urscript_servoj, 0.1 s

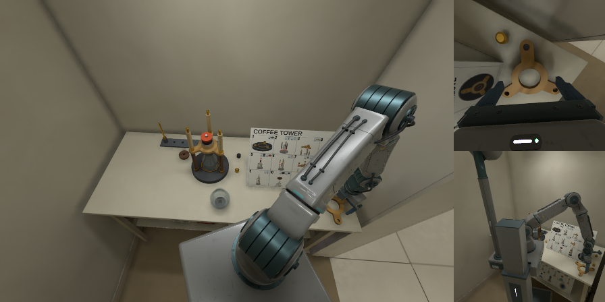R joints 65 57 -16 107 39 22 -28, 161 -466 49, 0 0 -100, -99 -12 0, 110. Torso joints 597. Base. Head -19 52. Camera -6 126 861, 58 -21 -79, -33 -94 0
servoj([1.1289, 0.9885, -0.2862, 1.8665, 0.6860, 0.3854, -0.4840])
rq_move(0)
set_torso([0.597])
set_base([0.000, 0.000, 0.0000])
set_head([-0.3377, 0.9033])

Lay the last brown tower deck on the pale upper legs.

servoj([1.1495, 1.0328, -0.2584, 1.8469, 0.6984, 0.3510, -0.4959])
set_base([0.000, 0.000, 0.0001])
